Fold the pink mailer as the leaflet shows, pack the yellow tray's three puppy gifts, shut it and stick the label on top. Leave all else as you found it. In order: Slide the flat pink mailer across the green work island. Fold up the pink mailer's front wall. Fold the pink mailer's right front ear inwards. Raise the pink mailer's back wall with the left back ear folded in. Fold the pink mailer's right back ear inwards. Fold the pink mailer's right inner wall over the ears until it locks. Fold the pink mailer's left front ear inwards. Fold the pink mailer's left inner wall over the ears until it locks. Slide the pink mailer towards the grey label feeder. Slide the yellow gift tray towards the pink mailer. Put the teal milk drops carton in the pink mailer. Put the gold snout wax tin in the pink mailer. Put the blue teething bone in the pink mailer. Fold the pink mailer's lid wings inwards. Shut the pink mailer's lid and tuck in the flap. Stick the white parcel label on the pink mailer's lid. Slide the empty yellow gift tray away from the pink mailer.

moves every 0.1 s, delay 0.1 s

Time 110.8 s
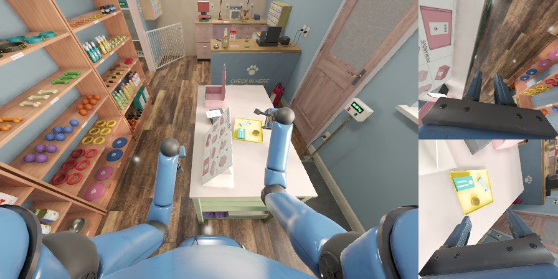C550 R573630397508568573517427566077e558641293 L452663355492591541402500481029e445654266 E500550

R492467490506500500500
R496483495504500500500
hold
R500500500
hold
hold
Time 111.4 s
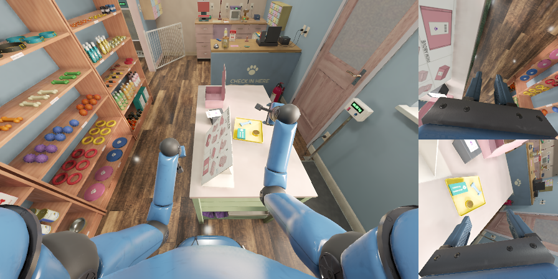C550 R571621394509563577518423561077e557641293 L452663355492591541402500481029e445654265 E500550

B500503497
B499507493
R499499500 B499512488
B499517483
B499523477
B499527473
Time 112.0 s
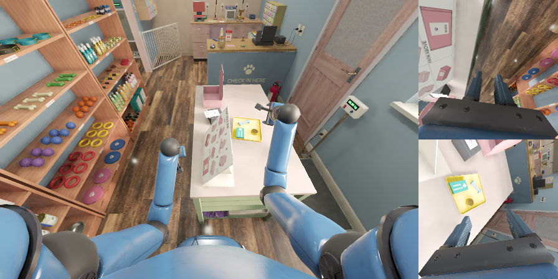C550 R571621394508563577518423561077e556641293 L452663355492591541402500481029e444654265 E500550

B499531469
B498536464
B498540459
B499544455
B499547453
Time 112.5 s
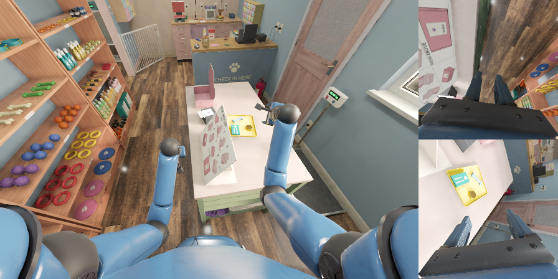C550 R571621394508563577518423561077e556641293 L452663355492591541402500481029e444654265 E500550

B498550449
B498553446
B499556443
B499558441
B499560439
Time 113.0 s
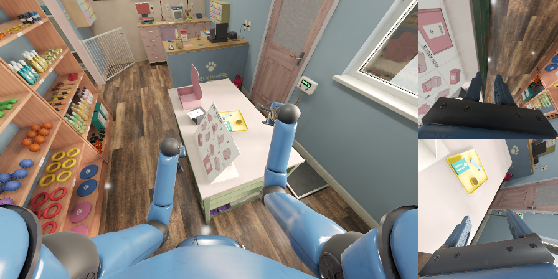C550 R571621394508563577518423561077e555641292 L452663356492591541402500481029e442654267 E500550

B499561438
B499563437
B499563436
B499564435
B499563436
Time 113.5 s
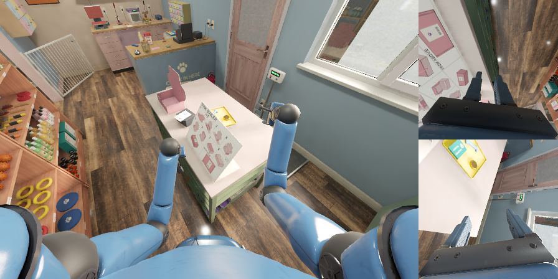C550 R571621394508563577517423561077e555641292 L452663356492591541402500481029e442654267 E500550

B499563436
B499562436
B499561438
B499560440
B499557442
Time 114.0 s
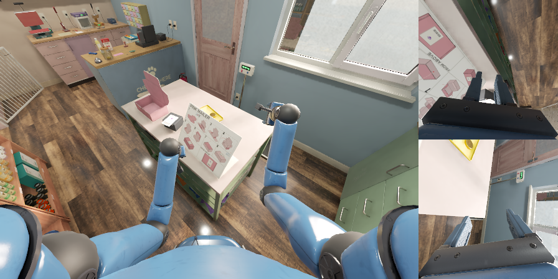C550 R571621394508563577517423561077e555641292 L452663356492591541402500481029e442654267 E500550

B499555444
B498552447
B498549450
B499545454
B499542458
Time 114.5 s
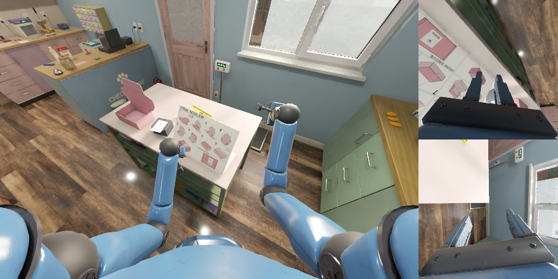C550 R571621394509563577517423561077e556641293 L452663355492591541402500481029e443654266 E500550

B498538462
B498533466
B499529470
B499525475
B499520480
